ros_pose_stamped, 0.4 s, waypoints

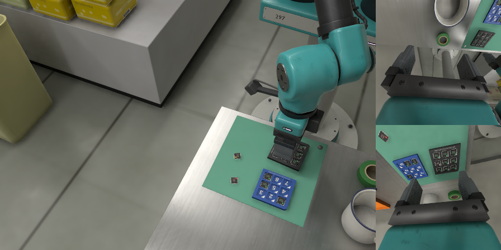R 659 57 93, 0 6 -100, -100 -3 0, 81. L 655 271 200, 0 0 -100, 0 -100 0, 94. Camera 1093 120 710, -47 -36 -81, -52 85 -8
right_pose: {position: {x: 0.6589, y: 0.0570, z: 0.0935}, orientation: {x: -0.716, y: 0.698, z: 0.020, w: 0.022}}
right_gripper: {position: 0.0812}
left_pose: {position: {x: 0.6548, y: 0.2706, z: 0.1998}, orientation: {x: 1.000, y: 0.000, z: 0.001, w: 0.001}}
left_gripper: {position: 0.0940}

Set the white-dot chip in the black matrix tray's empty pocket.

right_pose: {position: {x: 0.6589, y: 0.0569, z: 0.0966}, orientation: {x: -0.719, y: 0.695, z: 0.021, w: 0.022}}
right_gripper: {position: 0.0937}
left_pose: {position: {x: 0.6548, y: 0.2708, z: 0.1998}, orientation: {x: 1.000, y: 0.000, z: 0.001, w: 0.001}}
